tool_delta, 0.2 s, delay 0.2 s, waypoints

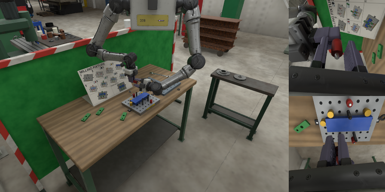R -99 643 1144, 0 100 0, 56 0 83, 9. L -62 647 1119, -83 0 56, -19 94 -28, 34. Base. Camera 1739, 0 57 82, 100 1 0

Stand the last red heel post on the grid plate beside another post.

R500500500500500501491 L500500499501501500466 B500500500
